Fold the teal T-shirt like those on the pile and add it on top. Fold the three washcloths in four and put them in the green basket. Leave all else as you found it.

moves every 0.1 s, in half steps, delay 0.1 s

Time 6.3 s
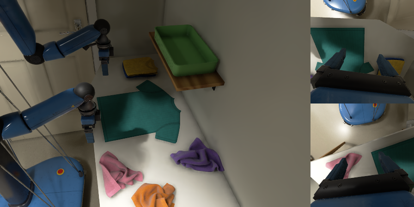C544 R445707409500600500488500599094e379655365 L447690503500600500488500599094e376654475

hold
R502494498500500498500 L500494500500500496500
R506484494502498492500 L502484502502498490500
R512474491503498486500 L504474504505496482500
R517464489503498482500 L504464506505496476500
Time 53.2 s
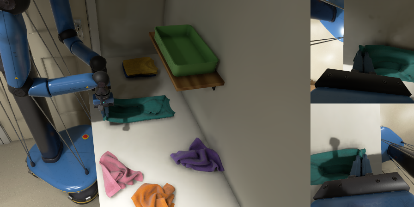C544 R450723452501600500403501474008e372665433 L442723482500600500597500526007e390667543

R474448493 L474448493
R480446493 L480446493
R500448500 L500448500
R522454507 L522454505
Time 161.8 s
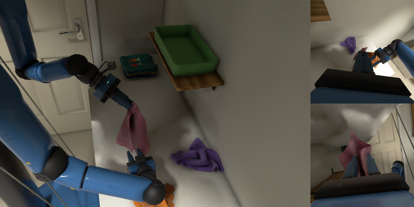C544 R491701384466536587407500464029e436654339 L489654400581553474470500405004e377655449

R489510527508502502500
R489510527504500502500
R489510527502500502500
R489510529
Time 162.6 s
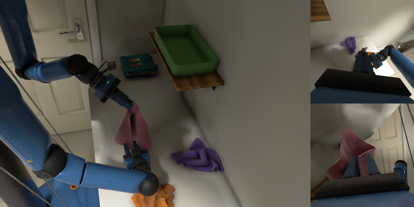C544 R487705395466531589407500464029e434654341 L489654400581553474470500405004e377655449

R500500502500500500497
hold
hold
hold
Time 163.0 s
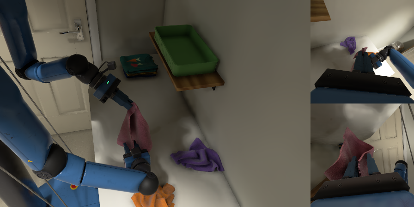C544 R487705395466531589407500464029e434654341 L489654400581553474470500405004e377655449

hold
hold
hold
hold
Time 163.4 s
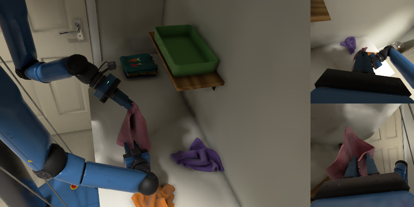C544 R487705395466531589407500464026e434654341 L489654400581553474470500405004e377655449

R498500500500500500490
R498500500500500500490
R500498500500500500484
hold
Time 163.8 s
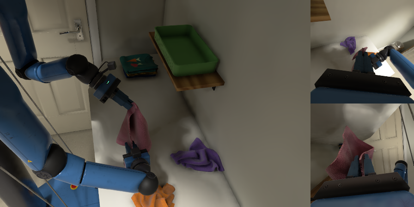C544 R487705395466531589407500464016e434654341 L489654400581553474470500405004e377655449

R500500500
hold
hold
hold
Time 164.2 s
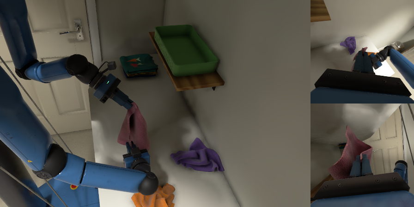C544 R487705395466531589407500464007e434654341 L489654400581553474470500405004e377655449

hold
hold
hold
hold
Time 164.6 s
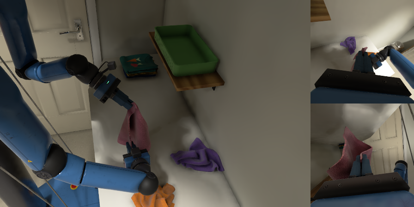C544 R487705395466531589407500464007e434654341 L489654400581553474470500405004e377655449

hold
hold
hold
hold
hold
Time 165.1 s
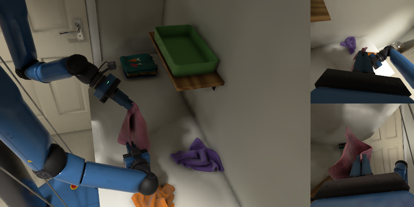C544 R487705395466531589407500464007e434654341 L489654400581553474470500405004e377655449

hold
hold
hold
hold
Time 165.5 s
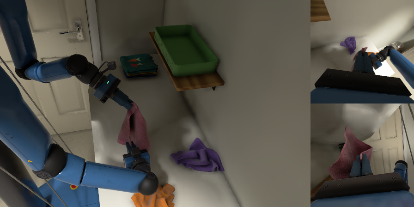C544 R487705395466531589407500464007e434654341 L489654400581553474470500405004e377655449

hold
hold
hold
hold
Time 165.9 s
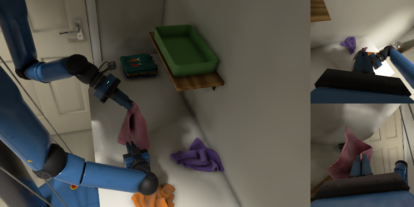C544 R487705395466531589407500464007e434654341 L489654400581553474470500405004e377655449

hold
hold
hold
hold
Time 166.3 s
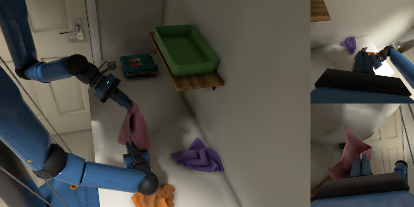C544 R487705395466531589407500464007e434654341 L489654400581553474470500405004e377655449

R500496500498500498500 L498498504500494502500
R502494500496502498500 L498498510498486504500
R504492498494504496500 L495500516498480504500
R504490498492504494500 L495500520498476506500
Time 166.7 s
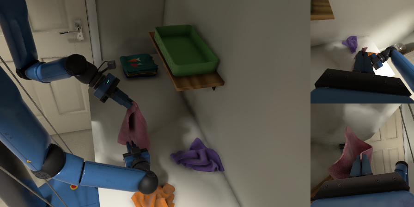C544 R488704395468534589406501466007e432655341 L489654402582555481479498402004e378655449

R504490498490504494500 L495500522496474508500
R504490498490504494500 L495500522496472508500
R506490498492504494500 L493498522496472508500
R506490498492504494500 L493498522496472510500
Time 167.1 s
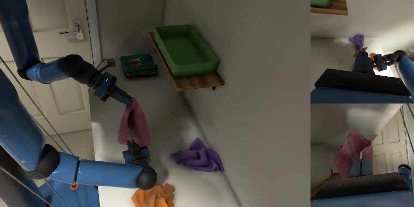C544 R489702394473542587405503468007e428655340 L487654407581559496499494400004e381656448

R504490496490504494500 L495500522498472510500
R504488496490504494500 L493502522498472508500
R502488498492504494500 L493502522496472508500
R502488500492504494500 L491502524496474508500
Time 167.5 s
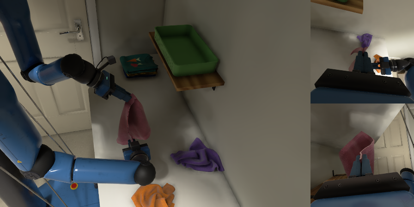C544 R490700393478549584404506471007e424656340 L486654411576564511521492403004e385656446

R502488500490504494500 L491502524496474508500
R500488500490502494500 L491502524496472508500
R500488500490504492500 L491502522494472508500
R500488498488504491500 L491504522490474506500
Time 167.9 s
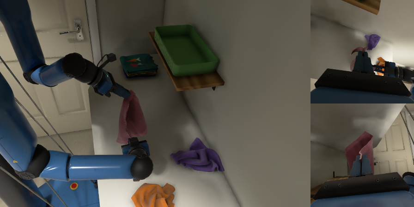C544 R490697393483557581404509473007e421656340 L484654417568569523541490409004e389656443

R498488498486504491500 L491506522488476505500
R498488500486506489500 L489504522488474505500
R498488500486506489500 L489504522488474503500
R496488498486506489500 L489506522486474503500
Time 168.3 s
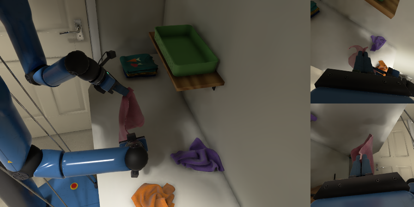C544 R490695393491566575404514476007e416656340 L482656421561574529558483420004e390656442

R496486500486504489500 L489508524486474505500
R496486500486504489500 L489508524488476505500
R496486500486506489500 L489508522488476503500
R494486500486506491500 L487508521486474503500
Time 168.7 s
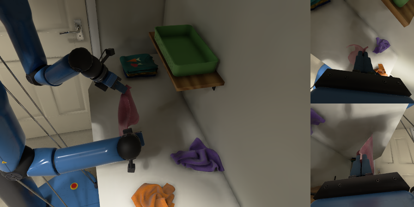C544 R489691393499574567404519478007e411656339 L479658427553579532573478435004e391656442

R494486500486504491500 L487510521486474505500
R494486500486504489500 L487510519488476505500
R494486502486506489500 L487512519488476503500
R494486502486506489500 L487512519486474503500
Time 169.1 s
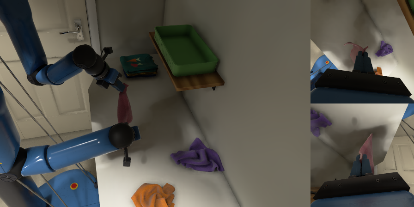C544 R487688393507581559405524479007e407655337 L476660431544584532584474453004e392656442

R492484502484504489500 L487514517484476501500
R492484502482504489500 L487514517482478497500
R492484502482506489500 L487516519482478495500
R490484502483506487500 L487518519482478495500
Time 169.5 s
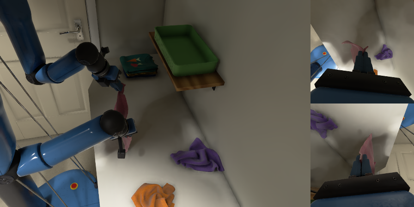C544 R486685393517586548407529479007e405655335 L474664435539588528591468472004e388656443

R490484504483504487500 L485518517482480495500
R490484504482504489500 L485518515482480493500
R490484504480506489500 L487520515482478493500
R490484504480506489500 L487522515482478495500
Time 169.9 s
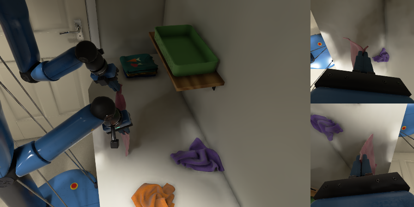C544 R483681394526590534409535479007e405655332 L471668439539589522592462492004e381656446

R490484504482506489500 L487522515480480495500
R490484504482504489500 L487520515480480495500
R490484504482504489500 L485520515482478493500
R490484504482506489500 L485520515482478493500
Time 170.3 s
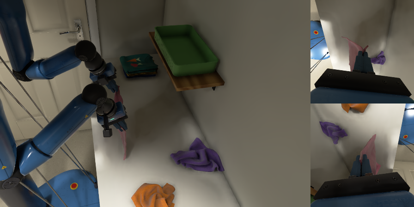C544 R481678395535591520411539477007e408655331 L468673442540590515590458513004e374655446

R492486504486504489500 L489516512486484495500
R494490502490502494500 L494510508490488498500
R498494500494502498500
hold
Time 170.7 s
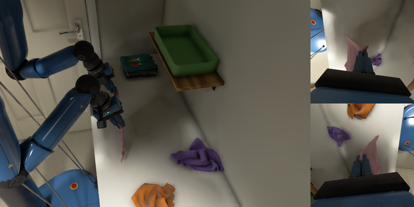C544 R480675395541591511413542476007e410655332 L466676444541591512587458525004e369654446

L500500500
hold
hold
hold
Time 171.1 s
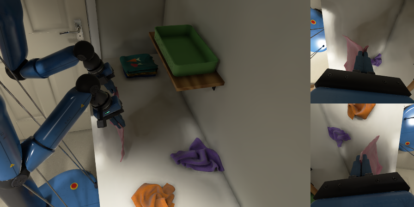C544 R480676395540591512413542476007e410655332 L466676444541591512587458524004e369654446

hold
hold
hold
hold
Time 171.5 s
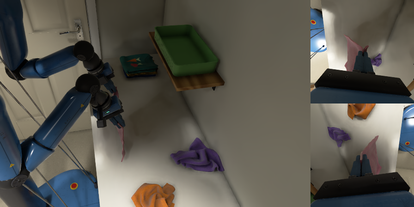C544 R480676395540591512413542476007e410655332 L466676444541591512587458524004e369654446

hold
hold
hold
hold
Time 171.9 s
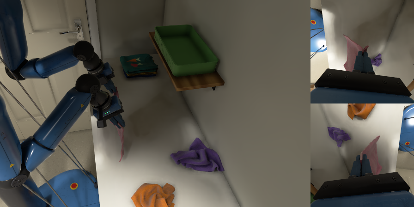C544 R480676395540591512413542476007e410655332 L466676444541591512587458524004e369654446

hold
hold
hold
hold
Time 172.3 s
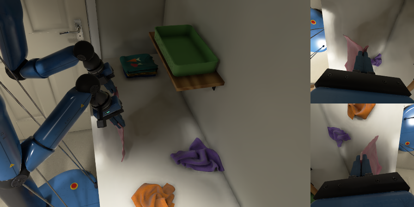C544 R480676395540591512413542476007e410655332 L466676444541591512587458524004e369654446

hold
hold
hold
hold
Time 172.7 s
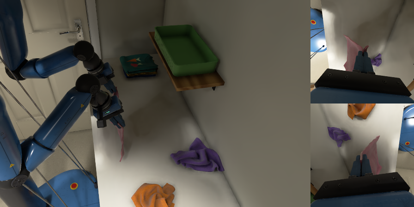C544 R480676395540591512413542476007e410655332 L466676444541591512587458524004e369654446

hold
hold
hold
hold
R508508502 L508508502
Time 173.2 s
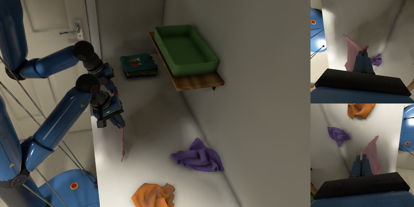C544 R480676395540591512413542476007e410655332 L466676444541591512587458524004e369654446

R516518505 L518516505
R526526507 L528526509
R534532510 L533534512498500498500
R538536510 L536536510
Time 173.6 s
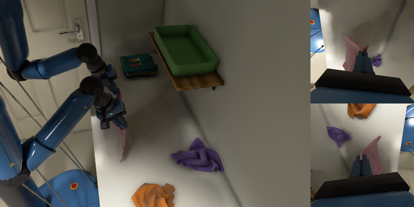C544 R484680396540591512412542476007e412656334 L470680446541591512587458524004e372655445

R538536510 L538536510
R538532510 L537532512500500502500
R537530512498498500500 L539530512
R539530512498498502500 L542530510500500502500
